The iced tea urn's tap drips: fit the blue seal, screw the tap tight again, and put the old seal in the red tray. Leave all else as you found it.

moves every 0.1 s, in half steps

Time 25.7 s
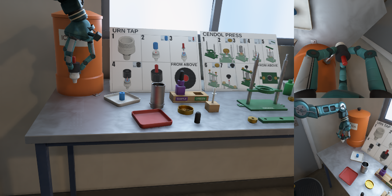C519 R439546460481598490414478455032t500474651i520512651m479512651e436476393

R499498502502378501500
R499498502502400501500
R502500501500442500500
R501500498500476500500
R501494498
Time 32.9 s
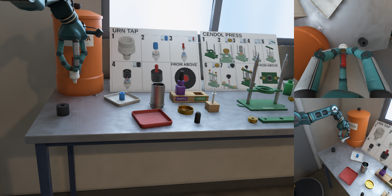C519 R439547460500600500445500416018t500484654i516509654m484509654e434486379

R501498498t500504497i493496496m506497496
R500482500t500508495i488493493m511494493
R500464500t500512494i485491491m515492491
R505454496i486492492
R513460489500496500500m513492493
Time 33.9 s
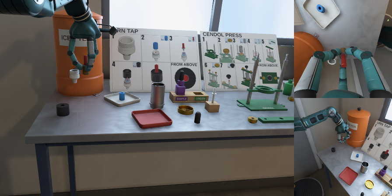C519 R454546449499600500457500410016t500485652i514508652m485509652e440492369

R556600489502484501500
R539606512502488501500
R521598529
R505582528503498499500
R500566516
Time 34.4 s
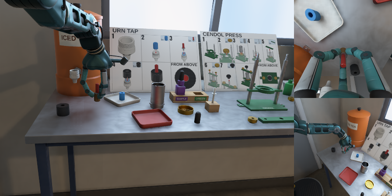C519 R461571453498600501463500407016t500485652i514508652m485509652e445489374

R498546508
R498526504
R498512499
hold
hold
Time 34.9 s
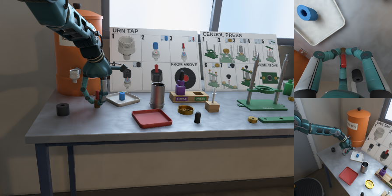C519 R461576453499600502463501407016t500485652i514508652m485509652e445486379

hold
Rt500505498i493496497m507496497
Rt500501500i499500500m501500500
Rt500499500i501500500m499500500
Rt500498500i501501500m499501500
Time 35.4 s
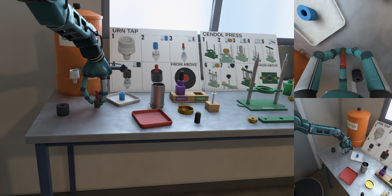C519 R461576453499600502463501407019t500483653i515509653m484509653e445486379

Rt500498499i502501499m498501499
Rt500498500i502501500m498501500
Rt500493500i506503500m494503500
Rm496503500
hold
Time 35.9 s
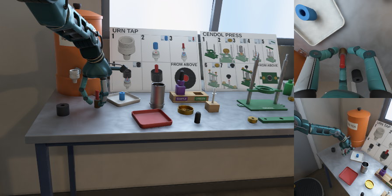C519 R461576453499600501463501407031t500476653i521512653m479512652e445486379

hold
R501488503
R501470503
R500450500
R501432498
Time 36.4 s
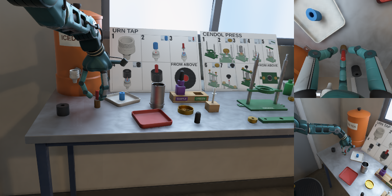C519 R461569454499600502463501407033t500475653i522512653m478512652e445488376

R512426504
R529432513498502499500
R545434531498508499500
R553426553498516499500
R559418568498520499500
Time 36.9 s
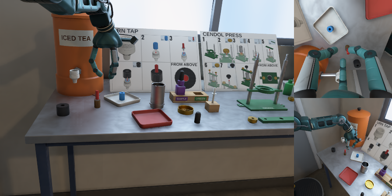C519 R470550461499600502456501410033t500475653i522512653m478512652e448486378

R558416570498520499500
R552426560498518499500
R539440546498514499500
R524464527498508499500
R511484513501504498500
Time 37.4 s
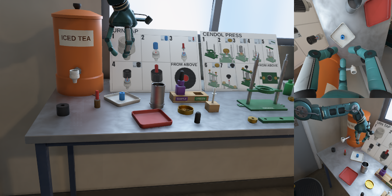C519 R481535473500600500446500416033t500475653i522512653m478512652e454472394

hold
R498500499
hold
hold
R500504500
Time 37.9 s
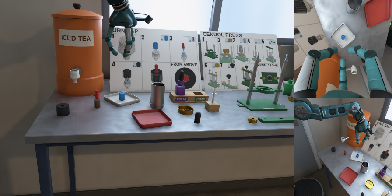C519 R481535473500600501445501416033t500475653i522512653m478512652e454472394

R500514500e502512501
R500526500e502528501
R500540500e502540501
R500552500e502542501
R500552500e502540501
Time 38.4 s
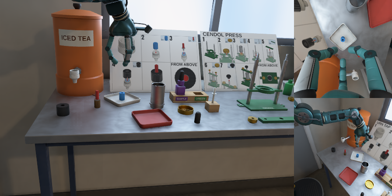C519 R481545473500600500445500416033t500475653i522512653m478512652e454479395

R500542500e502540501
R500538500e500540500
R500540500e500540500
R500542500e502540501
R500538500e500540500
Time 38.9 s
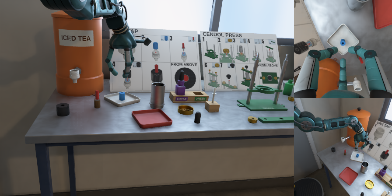C519 R481555473500600501445501416033t500475653i522512653m478512652e454489395

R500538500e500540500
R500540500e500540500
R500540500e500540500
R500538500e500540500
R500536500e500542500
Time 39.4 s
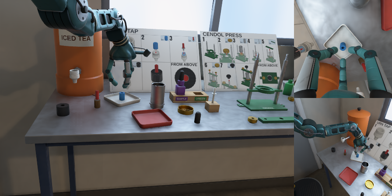C519 R481565473500600501445501416033t500475653i522512653m478512652e454500395

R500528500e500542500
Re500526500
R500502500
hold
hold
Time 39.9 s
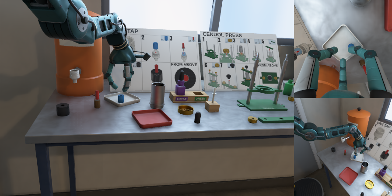C519 R481568473500600501445501416033t500475653i522512653m478512652e454505394

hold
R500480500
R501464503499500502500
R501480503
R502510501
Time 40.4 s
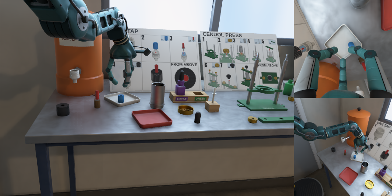C519 R481564473500600500445500416033t500475653i522512653m478512652e454505395

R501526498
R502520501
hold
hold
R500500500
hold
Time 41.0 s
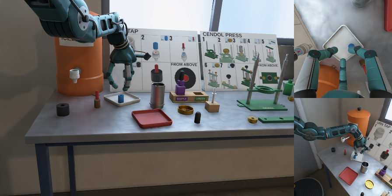C519 R481567473499600500445500416033t500475653i522512653m478512652e454505395

R499500497
R499490486
R496484473498502499500
R496492466
R496506469
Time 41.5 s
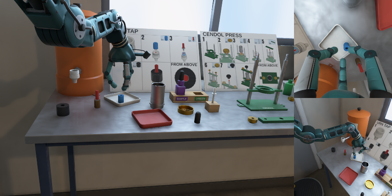C519 R480565468500600500445500417033t500475653i522512653m478512652e453509391

R499514477
R499512488
hold
hold
hold
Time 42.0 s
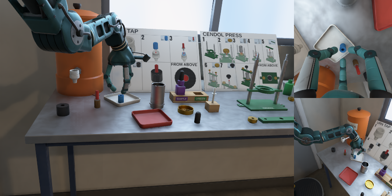C519 R480567466500600499445500417033t500475653i522512653m478512652e453512388

R501518498
R501534498500498500500t500503500i497498500m501499501
R502536496t500505500i495497500m503498501
R502526501t500505500m504498500
R500514500t500505500i495497500m505497500
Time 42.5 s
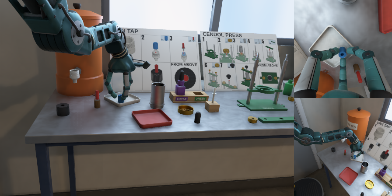C519 R481574465500600499445499416025t500480653i517510653m481511653e453512388

R500504500t500505500i495497500m505497500
Rt500505500i495497500m505497500
Rt500503500i495497500m505497500
R500496500t500503498i495497497m505497497
R500480500t500507496i490494494m510494494
